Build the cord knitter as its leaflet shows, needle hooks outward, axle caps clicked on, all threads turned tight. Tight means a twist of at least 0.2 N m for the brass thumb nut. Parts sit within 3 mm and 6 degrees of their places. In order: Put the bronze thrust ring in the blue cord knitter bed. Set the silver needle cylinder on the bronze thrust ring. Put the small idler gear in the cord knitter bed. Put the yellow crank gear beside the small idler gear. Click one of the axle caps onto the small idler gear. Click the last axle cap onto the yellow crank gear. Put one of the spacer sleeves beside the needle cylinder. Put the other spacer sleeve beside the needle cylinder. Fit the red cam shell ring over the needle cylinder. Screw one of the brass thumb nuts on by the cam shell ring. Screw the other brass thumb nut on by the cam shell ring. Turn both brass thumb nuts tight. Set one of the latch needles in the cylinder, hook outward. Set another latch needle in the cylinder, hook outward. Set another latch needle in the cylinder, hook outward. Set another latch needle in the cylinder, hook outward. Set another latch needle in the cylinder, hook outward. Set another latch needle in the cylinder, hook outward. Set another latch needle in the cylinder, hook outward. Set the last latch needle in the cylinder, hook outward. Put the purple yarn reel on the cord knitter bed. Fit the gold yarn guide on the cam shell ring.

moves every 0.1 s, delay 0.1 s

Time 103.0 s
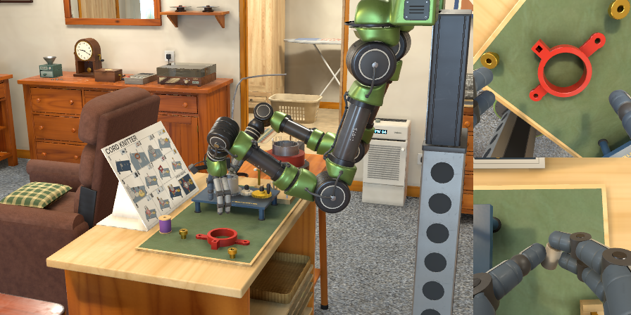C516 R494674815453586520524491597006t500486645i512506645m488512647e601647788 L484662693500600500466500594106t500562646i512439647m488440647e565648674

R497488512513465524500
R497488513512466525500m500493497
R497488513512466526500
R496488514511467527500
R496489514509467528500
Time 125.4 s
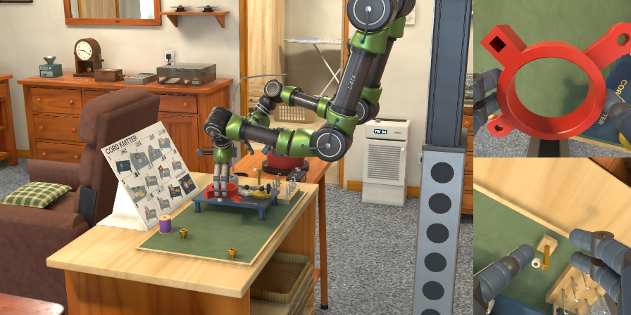C516 R519662834500600500597500526031t500475645i512524646m488524646e607614790 L488662731499600497522503598084t500551645i512450647m488450646e566614682

L506482582501551500500
L505483581501550500500
L505486578501548499500
L505492571501544499500
L504504553500533500500
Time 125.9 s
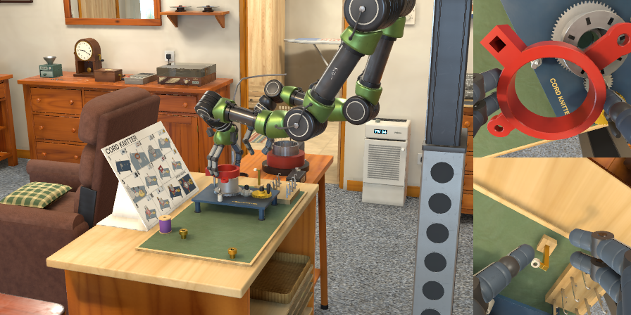C516 R519662835500600500597500526031t500475645i512524646m488524646e607614790 L490657765498600499581502559084t500551645i512450647m488450646e546601704

L504514533500521500500
L503515515
L502510504501504500500
hold
hold
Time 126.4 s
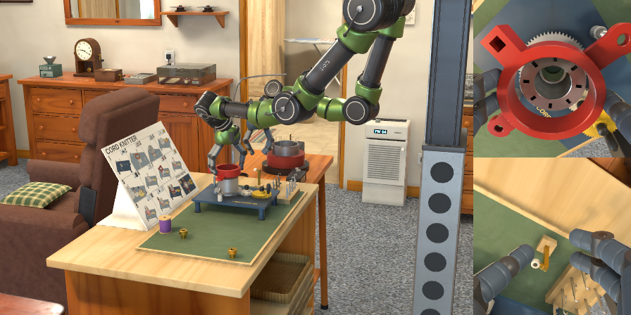C516 R519662835500600500597500526031t500475645i512524646m488524646e607614790 L490661774498600499590502543084t500551645i512450647m488450646e542594712

hold
hold
L501501499
L501504499500499500500
L501506499
L501507499
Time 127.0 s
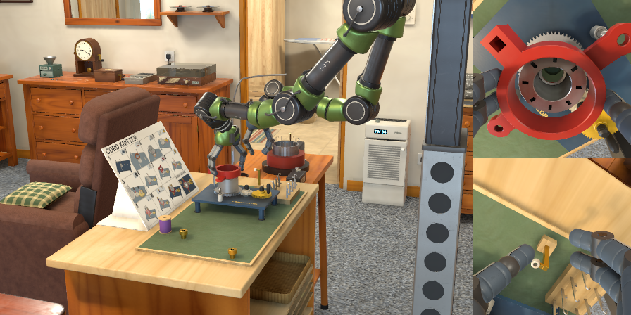C516 R519663835500600500597500526031t500475645i512524646m488524646e607614790 L491662774499600499590502543084t500551645i512450647m488450646e542594712

L501510499
L501513499
L501516499
L501517499
L501517499
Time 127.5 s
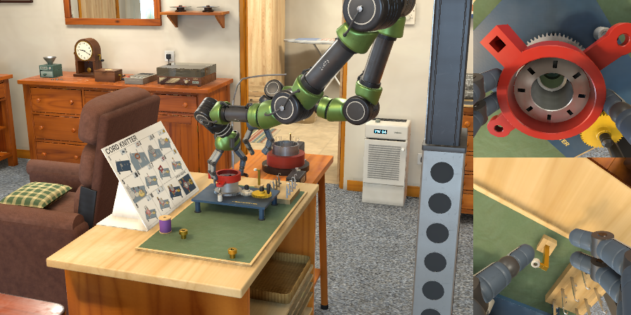C516 R519662835500600500597500526031t500475645i512524646m488524646e607614790 L491667774499600499590501543084t500551645i512450647m488450646e541594712

L501517499
L501513498
L501510498t500475498i500521499m500522499
Lt500491500i500507500m500507500
Lt500501500i500499500m500499500
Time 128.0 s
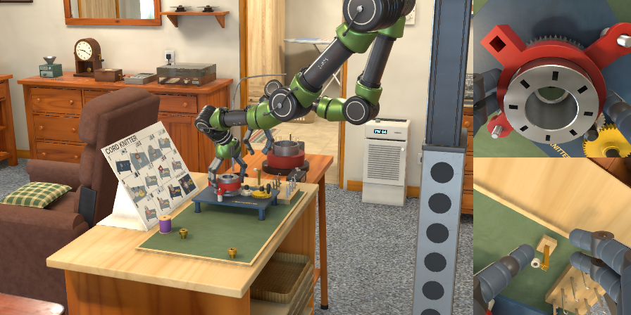C516 R519662835500600500597500526031t500475645i512524646m488524646e607614790 L491673774499600499590501543084t500551645i512450647m488450646e540592714

Lt500502500i500498500m500498500
Lt500503500i500497500m500497500
Lt500503500i500496500m500496500
Lt500505500i500495500m500495500
Li500497500m500497500
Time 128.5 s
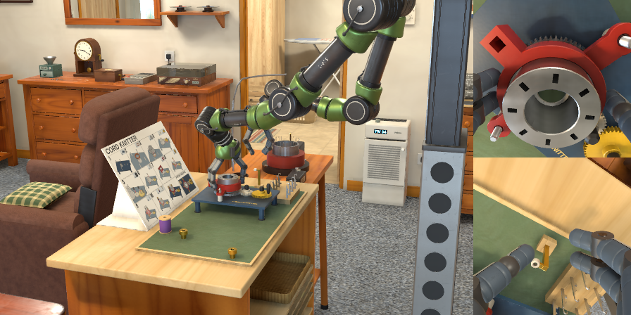C516 R519662835500600500597500526031t500475645i512524646m488524646e607614790 L491674774498600499590502543093t500555645i512445647m488445646e540592714

L501499499t500502500
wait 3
L501489499
L501477498
L499459495500499500500
L497449489500498500500t500495500i500504500m500505500
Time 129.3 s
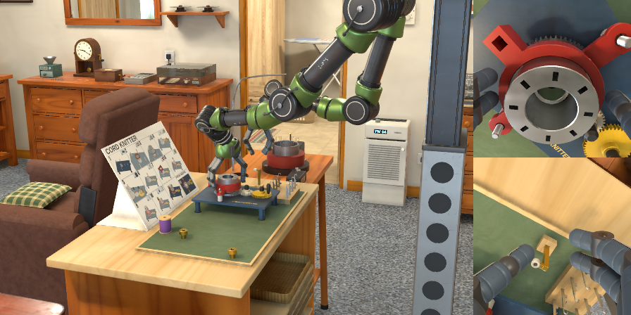C516 R519662835500600500597500526031t500475645i512524646m488524646e607614790 L490671774498600500590502543098t500558645i512443647m488443646e540592713

L488453472500493500500t500487500i500512500m500513500
L480468454499488501500t500487500i500512500m500513500
L472489438499484501500t500487500i500512500m500513500
L468507430499483501500t500487500i500512500m500512500
L466518428499482501500t500488500i500512500m500512500
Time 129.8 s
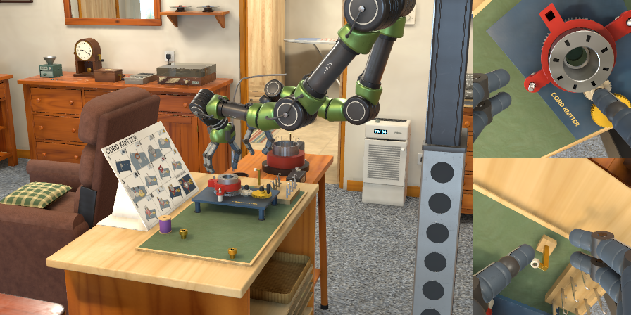C516 R519662835500600500597500526031t500475645i512524646m488524646e607614790 L484657761497600499584503554068t500543645i512457647m488458646e543599702

L466523428499482501500t500488500i500512500m500512500
L466525428498481501500t500496500i500503500m500503500
L467525428498481502500t500487497i500510498m500510498
L466524428498481502500t500498500i500502500m500502500
L467525429498482502500t500488497i500510498m500510498
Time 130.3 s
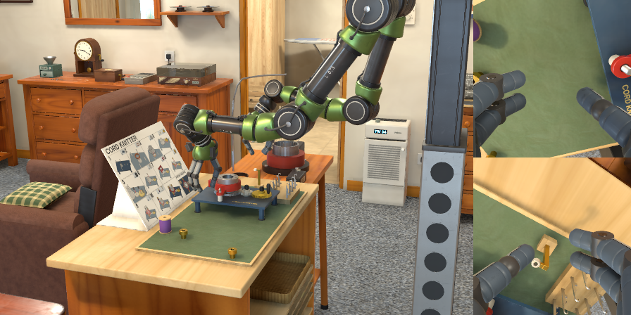C516 R519662835500600500597500526031t500475645i512524646m488524646e607614790 L471665736497600497570504571043t500529645i512469646m488470646e541601693

L468523432498483501500t500503502i500500501m500499501
L471522438499484501500
L478521453499488501500t500506502
L487521468499492501500
L494515484
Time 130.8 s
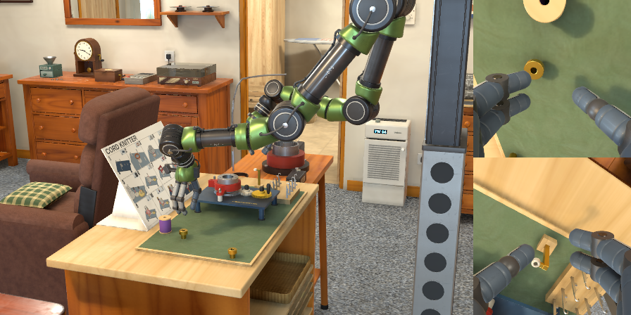C516 R519662834500600500597500526031t500475645i512524646m488524646e607614790 L458675710497600495552506585039t500528646i512472647m488472646e534598683

hold
hold
hold
hold
hold
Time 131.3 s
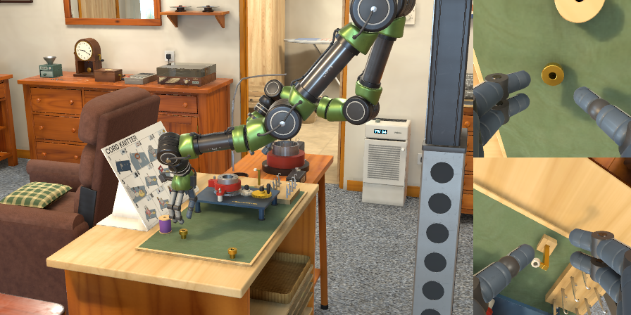C516 R519662834500600500597500526031t500475645i512524646m488524646e607614790 L457679707497600494550507586039t500529646i512472647m488472647e533597682

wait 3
L501499500
hold
hold
L500505500
L500512500
L500519500
L501522500
L501522500
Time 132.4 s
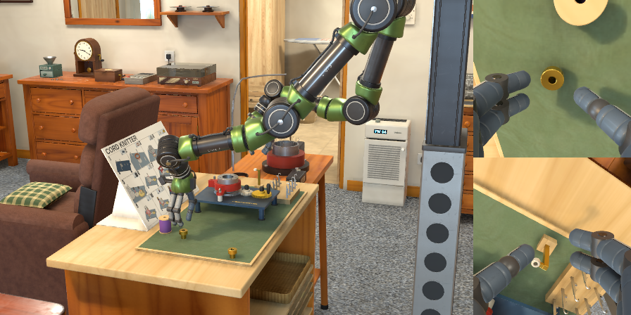C516 R519662834500600500597500526031t500475645i512524646m488524646e607614790 L457681707497600494550507586040t500529646i512472647m488472647e531596682

L501518500
L501513500
L501508500
hold
L502501499
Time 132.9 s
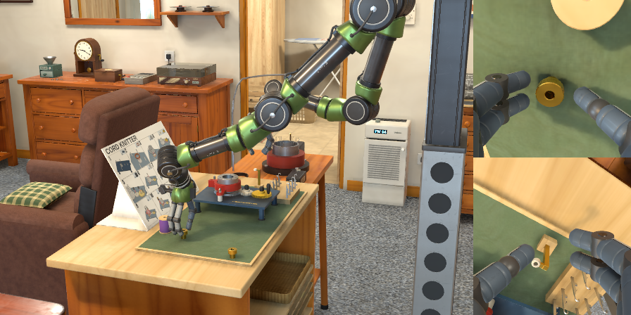C516 R519662834500600500597500526031t500475645i512524646m488524646e607614790 L457689707497600494550507586040t500529646i512472647m488472647e526592683

hold
Lt500495500i500504500m500504500
Lt500487500i500512500m500512500
Li500512500m500512500
Lt500489500i500512500m500512500
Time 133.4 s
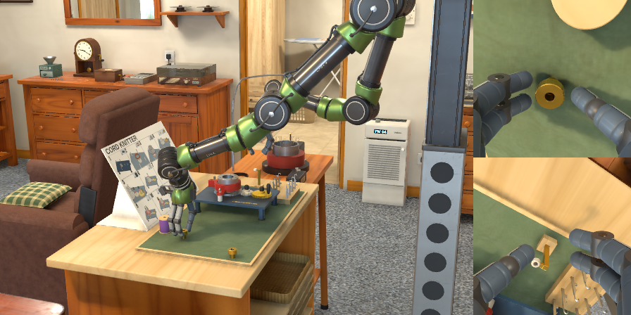C516 R519662834500600500597500526031t500475645i512524646m488524646e607614790 L457689707497600494550507586031t500524646i512476647m488476647e525591683

Lt500499500i500506500m500502500
Lt500496498i500502499m500502499
Lt500491496i500504497m500506497
Lt500486494i500507496m500509496
Li500509497m500510497
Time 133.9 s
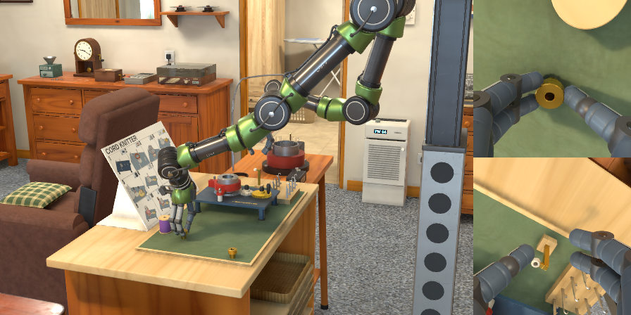C516 R519662834500600500597500526031t500475645i512524646m488524646e607614790 L457689707497600494550507586018t500517645i512483647m488482647e525591683

L501498500i500509497
Lm500510497
Lt500489496m500511496
hold
hold
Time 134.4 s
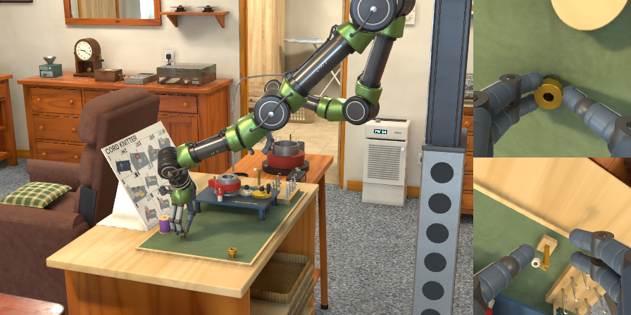C516 R519662834500600500597500526031t500475645i512524646m488524646e607614790 L457689707497600494550507586017t500516645i512483646m488482647e525591683

hold
hold
L503498499
hold
hold
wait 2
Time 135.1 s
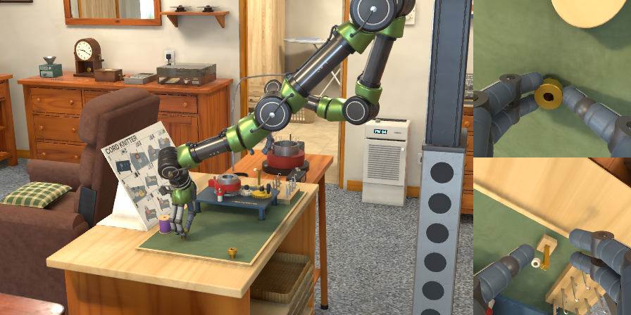C516 R519662834500600500597500526031t500475645i512524646m488524646e607614790 L457689707497600494550507586017t500516645i512483646m488482647e526592683

L501488500
L501476500
L502458502
L505445506500501500500
L511439518500505500500
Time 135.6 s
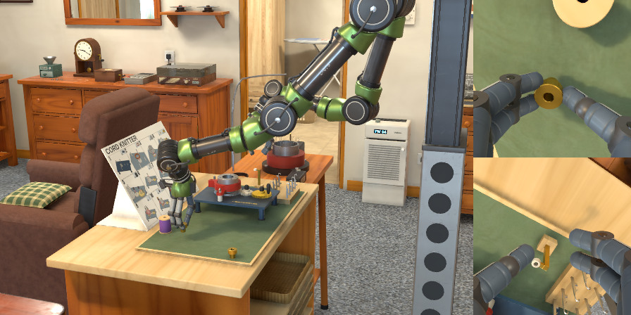C516 R519662834500600500597500526031t500475645i512524646m488524646e607614790 L457680708496600494550507586017t500516645i512483646m488482647e532597682

L518441532500509500500
L525454548500513500500
L530468561500516500500
L534479568500518500500
L535485571500519500500
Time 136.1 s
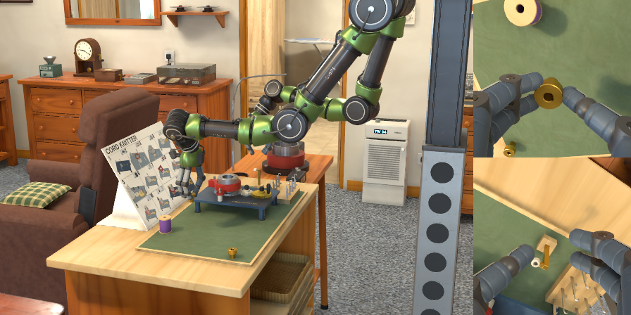C516 R519662834500600500597500526031t500475645i512524646m488524646e607614790 L464663723495600494561507579017t500516645i512483646m488482647e539601687

L536488572500519499500
L536489572500519499500
L535489572500519499500
L535489571501520500500
L535488571501520500500
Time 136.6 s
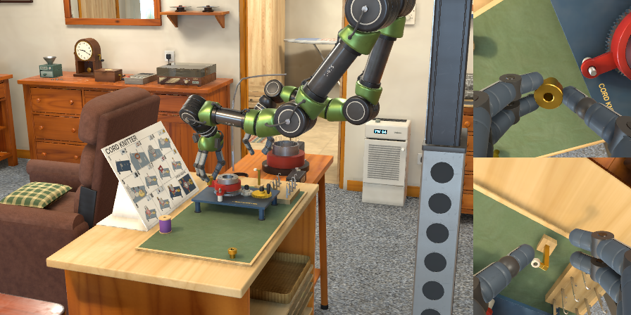C516 R519662835500600500597500526031t500475645i512524646m488524646e607614790 L479659753494600495581507559017t500516645i512483646m488482647e542599701

L536489571501520500500
L535488572501519500500
L535490570500519500500
L533497566500518500500
L529507558500516500500
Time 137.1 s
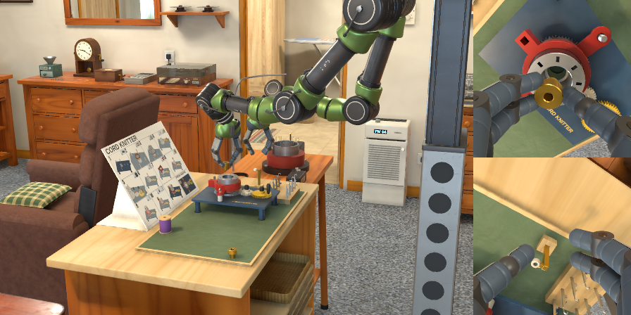C516 R519662835500600500597500526031t500475645i512524646m488524646e607614790 L491655778493600497592507538017t500516645i512483646m488482647e543594713

L521518541501511500500
L513524524501507500500
L507520509
L503512502
hold
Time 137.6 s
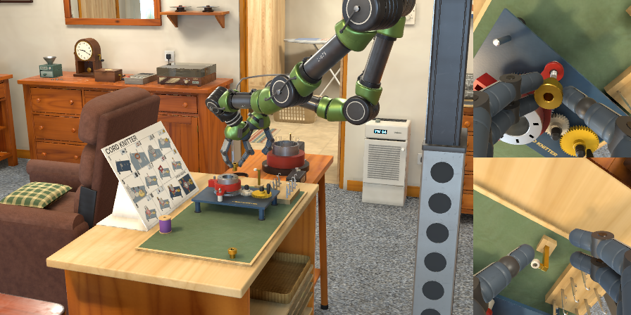C516 R519663835500600500597500526031t500475645i512524646m488524646e607614790 L497662792493600498596507526017t500516645i512483646m488482647e541585726

hold
hold
hold
Lt500490497m500512496
hold
L501499497
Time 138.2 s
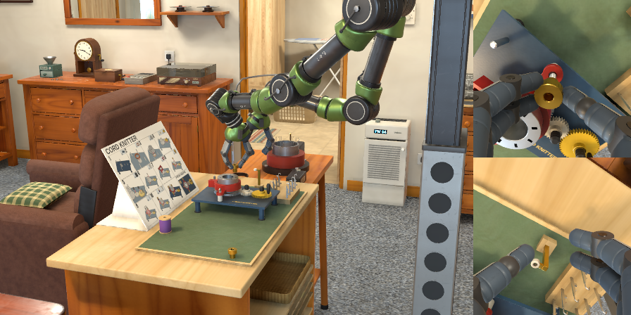C516 R519663835500600500597500526031t500475645i512524646m488524646e607614790 L497663792493600498596507526017t500517645i512484646m488482647e541584726

L500499496
hold
hold
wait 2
L502501498
L502504498
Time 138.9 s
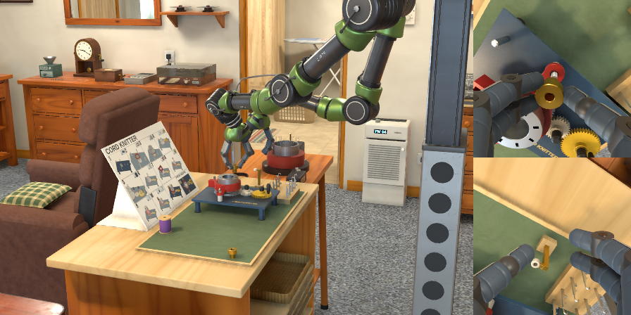C516 R519662835500600500597500526031t500475645i512524646m488524646e607614790 L497663791493600498596507526017t500517645i512484646m488483647e541584726

L502506498
L502507498
L501508499
L501510499
L500509499
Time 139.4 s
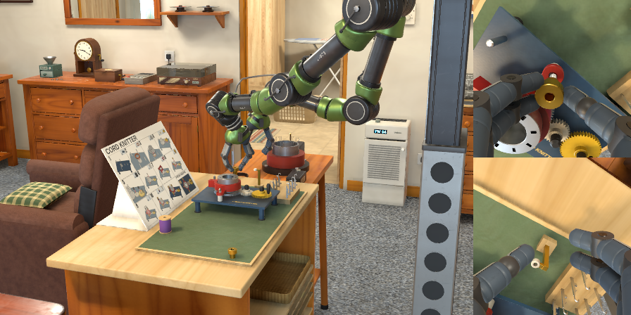C516 R519662835500600500597500526031t500475645i512524646m488524646e607614790 L497666791493600498596507526017t500517645i512484646m488483647e541583726

L501507499
L501504498500505500500
L501501498500509500500t500491497i500506498m500508497
L501499498500509500500t500497499i500502499m500502499
Lt500501500i500499500m500499500
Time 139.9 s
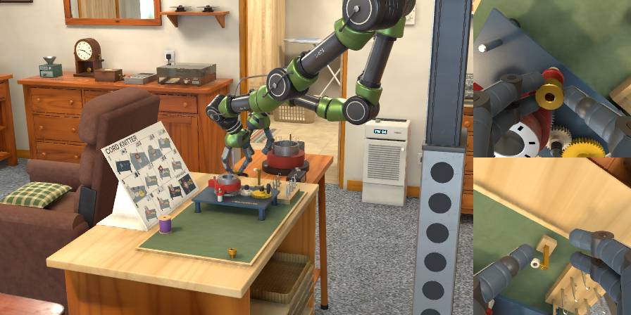C516 R519662835500600500597500526031t500475645i512524646m488524646e607614790 L497668792493600498597507521017t500518646i512484646m488483646e538578730

Lt500502500i500498500m500498500
Lt500503500i500496500m500496500
hold
Lm500498500
Lt500501500
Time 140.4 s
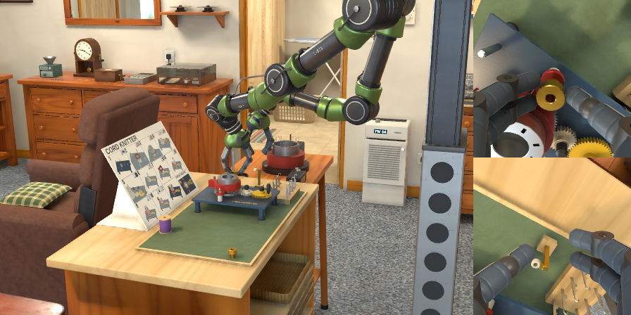C516 R519663835500600500597500526031t500475645i512524646m488524646e607614790 L497669792493600498598507518024t500521646i512481646m488479646e537577730

L502499497
hold
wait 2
L501491498i500499500
L501483497t500504500i500495500m500497500
L501474489500497500500t500507500i500492500m500493500
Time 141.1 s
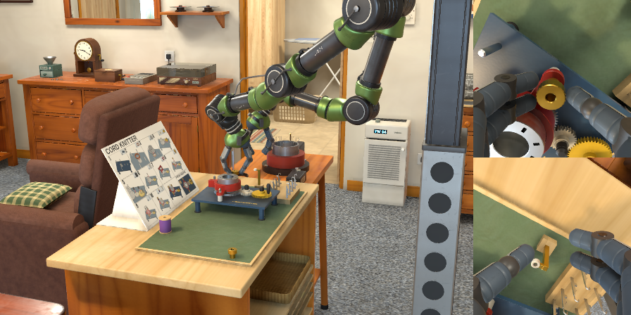C516 R519663835500600500597500526031t500475645i512524646m488524646e607614790 L497667792493600498598507518027t500523646i512478646m488478647e538579729

L501468479500494500500m500494500
L502472461500489500500i500496500
L501485440500483500500
L501499422500478500500
L500509411500475500500
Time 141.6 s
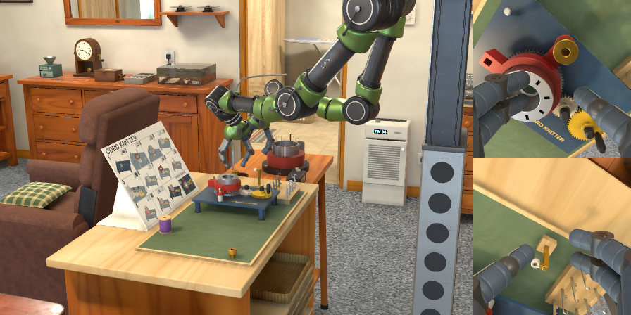C516 R519662835500600500597500526031t500475645i512524646m488524646e607614790 L497659780493600498595507529040t500529646i512472646m488472647e545593718

L501512407500474500500
L501514406500473500500
L501514407500473500500
L501514407500473500500
L501514408499473500500
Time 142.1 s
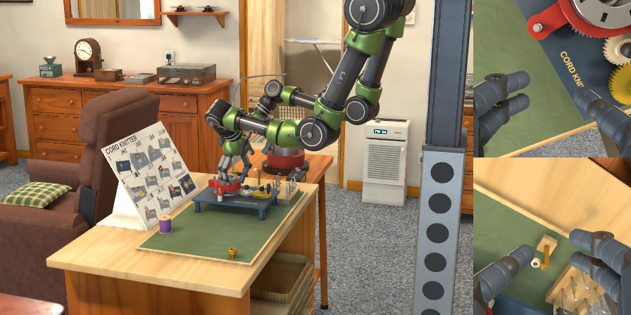C516 R519662834500600500597500526031t500475645i512524646m488524646e607614790 L496664745494600496580507560040t500529646i512472646m488472647e558609693

L501514408499473500500
L500514408499473500500
L500514408500473500500
L500514408500473500500
L500514408499474500500
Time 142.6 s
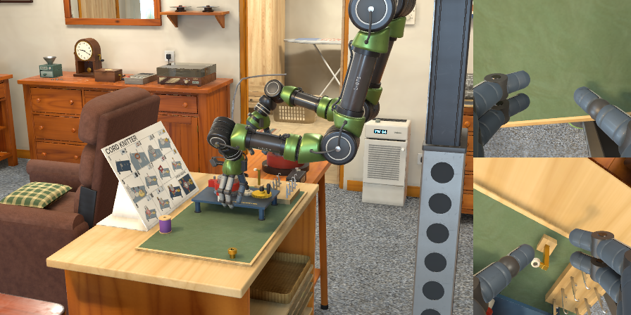C516 R519662834500600500597500526031t500475645i512524646m488524646e607614790 L496670706497600495550506586040t500529646i512472646m488472647e574615676

L500514410499474500500
L500514413499475500500
L501515426499478500500
L501517445499484500500
L500516466
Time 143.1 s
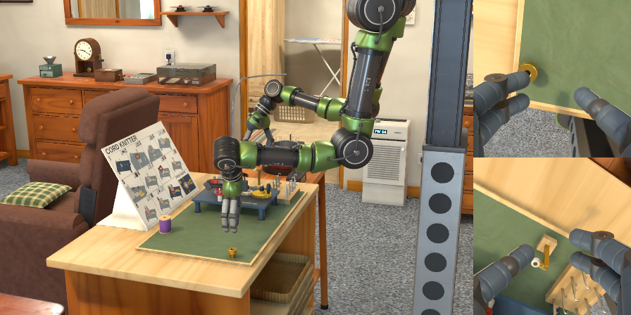C516 R519662834500600500597500526031t500475645i512524646m488524646e607614790 L495676675499600494521506598040t500529646i512472646m488472647e578616672

L500511483
L500505493499498501500
hold
hold
hold
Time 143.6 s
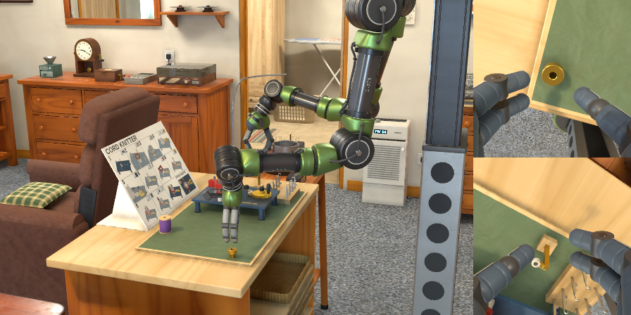C516 R519662834500600500597500526031t500475645i512524646m488524646e607614790 L495679671499600493517507598040t500529646i512472646m488472647e578616671

hold
hold
L500500501
hold
hold
L501500501
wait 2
L500506500
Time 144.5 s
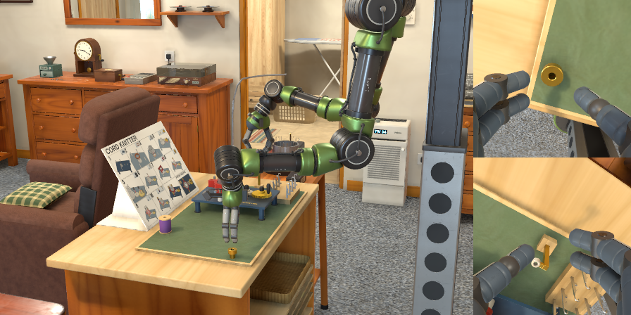C516 R519662834500600500597500526031t500475645i512524646m488524646e607614790 L495679671499600493517507598040t500529646i512472646m488472647e578616671

L500513499
L499519499
L500522499
L500522500
L501519500
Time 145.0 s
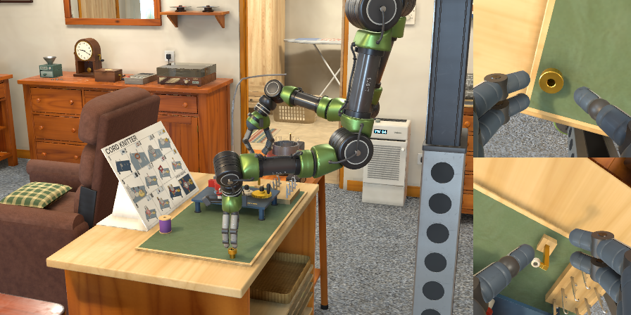C516 R519662834500600500597500526031t500475645i512524646m488524646e607614790 L495684671499600493517507598040t500529646i512472646m488472647e577616671

L501514500
L502509500
hold
hold
hold
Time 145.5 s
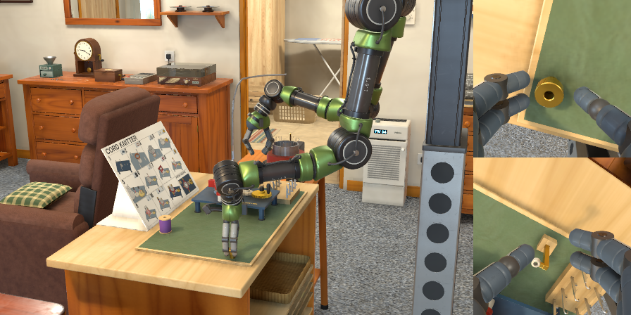C516 R519662834500600500597500526031t500475645i512524646m488524646e607614790 L495689671499600493517507598040t500529646i512472646m488472647e576616671

Lt500495500i500504500m500504500
Lt500487500i500512500m500512500
Lt500487500m500512500
Li500512500m500512500
Li500505500m500502500
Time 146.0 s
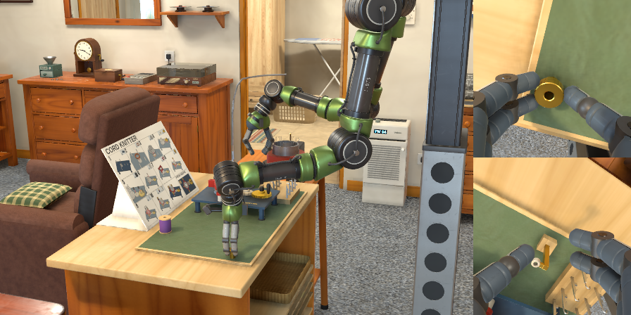C516 R519662834500600500597500526031t500475645i512524646m488524646e607614790 L495689671499600493517507598020t500518646i512481647m488481647e576616671

Lt500495498i500501499m500502499
Lt500490496i500504498m500505498
Lt500486494i500508496m500509496
Li500509497m500510496
Li500510496m500511496
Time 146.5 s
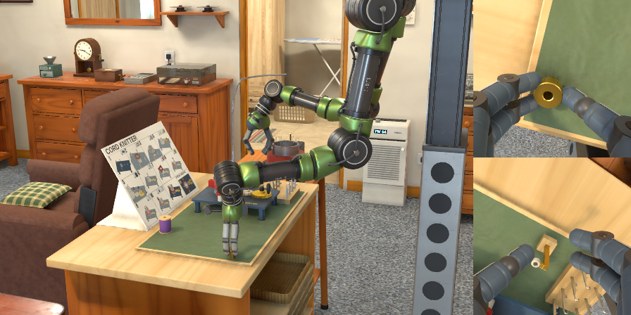C516 R519662834500600500597500526031t500475645i512524646m488524646e607614790 L495689671499600493517507598017t500516645i512482646m488482647e576616671

Li500510497
hold
hold
L500491503
L499483508500498500500
L497478525500494500500
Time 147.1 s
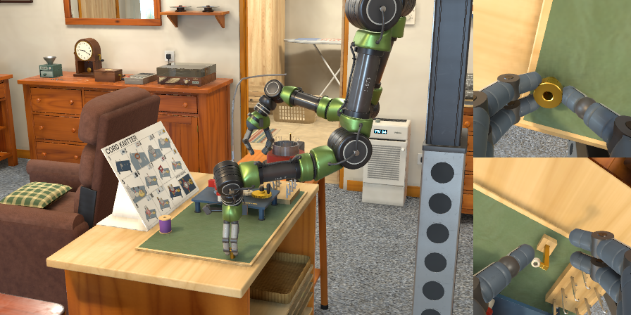C516 R519662834500600500597500526031t500475645i512524646m488524646e607614790 L495689671499600493517507598017t500516645i512482647m488482647e576616671

L495477543500489500500
L493477559500484500500
L491477569500481500500
L491477575501480500500
L491477577501480500500
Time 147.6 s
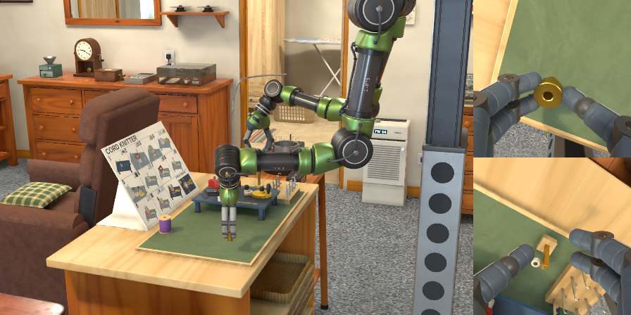C516 R519662834500600500597500526031t500475645i512524646m488524646e607614790 L492681687500600492502508600017t500516645i512482647m488482647e578616673

L491477578501480500500
L490477577501480501500
L491477577501480501500
L491477577501479501500
L491476578501479500500
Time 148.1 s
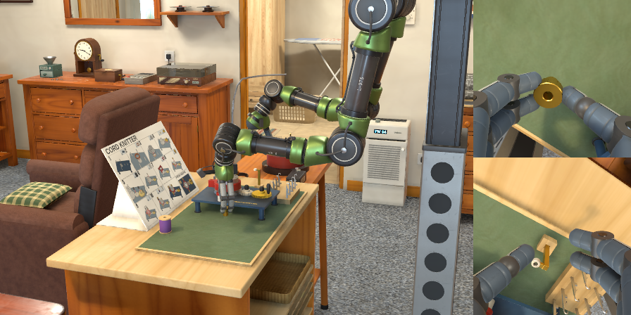C516 R519662834500600500597500526031t500475645i512524646m488524646e607614790 L488672719502600492473508596017t500516645i512482647m488482647e573615679

L491477577501479500500
L491477575501480500500
L492479571501481500500
L493486558501485501500
L496494542501489501500
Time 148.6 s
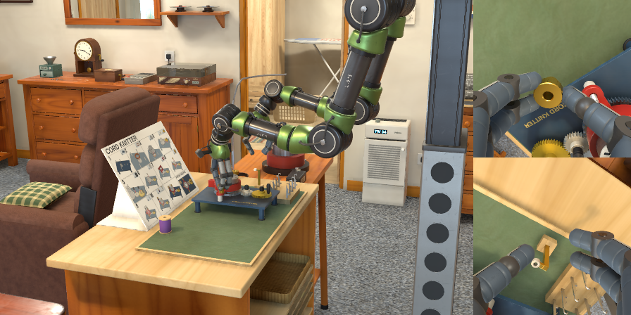C516 R519662835500600500597500526031t500475645i512524646m488524646e607614790 L485664748504600493449508586017t500516645i512482647m488482647e563611691

L498500523
hold
L500500503
hold
hold
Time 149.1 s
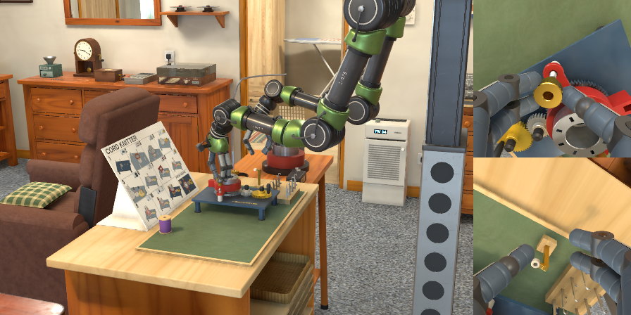C516 R519662835500600500597500526031t500475645i512524646m488524646e607614790 L484663757504600494443507582017t500516645i512482647m488482647e561610694

hold
L500501499
L500503499
L500505499
L501506499
L501509499t500489496i500510496
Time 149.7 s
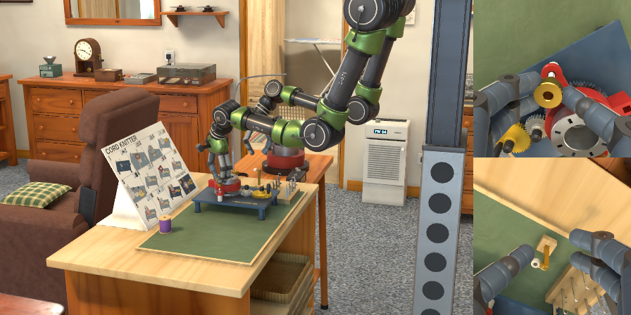C516 R519662835500600500597500526031t500475645i512524646m488524646e607614790 L483664757504600494443507582017t500516645i512482647m488482647e561610694

L501511499
L501510499
L501507499500502500500
L501504499500514500500
L502502499500528500500
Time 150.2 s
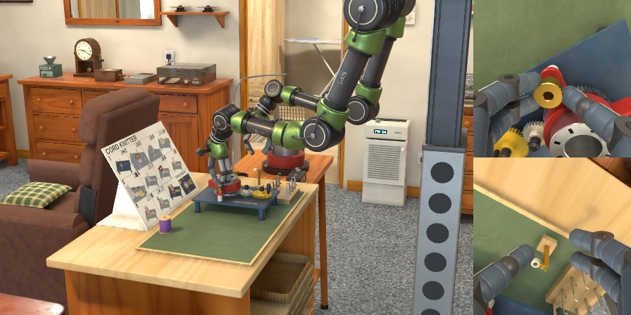C516 R519662835500600500597500526031t500475645i512524646m488524646e607614790 L484668757504600494443507582017t500516645i512482646m488482647e561610694

L502500500501540500500
L502500500501544500500t500492497i500507497m500508497
L502499500501534500500t500497499i500503499m500503499
L501499500501521500500t500501500i500499500m500499500
Lt500502500i500498500m500498500
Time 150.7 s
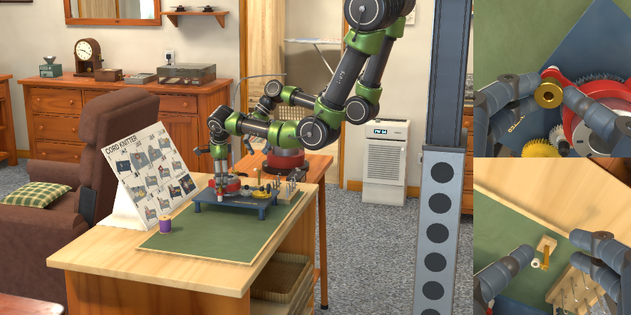C516 R519662835500600500597500526031t500475645i512524646m488524646e607614790 L484668757501600493486507599018t500517645i512482646m488482647e557609695

Lt500503500i500497500m500497500
hold
hold
Li500501500
hold
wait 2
